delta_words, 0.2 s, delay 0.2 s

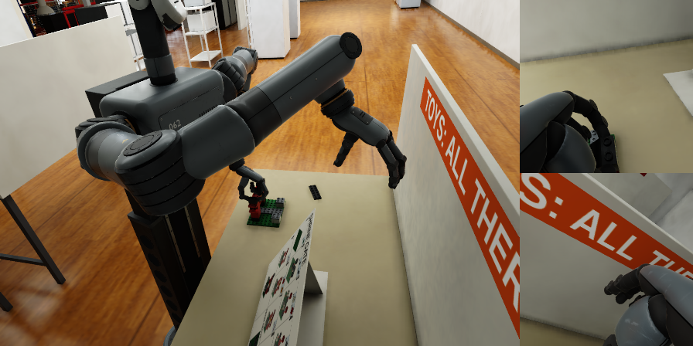R 185 368 554, 0 100 0, 85 0 -53, 96, tips 17 -13 122, 29 106 123, 6 107 125, -18 107 121. L -91 732 935, -8 89 -45, -100 -10 -1, 14, tips 16 -25 108, 26 -66 110, 6 -44 64, -13 -42 57. Base. Camera 1606, -5 55 84, 100 9 0

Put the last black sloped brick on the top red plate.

R left 1 L left 1 down 1 away 2 tipaway 0 close 14t503485494i499516491m500500500r500500500 B500500500
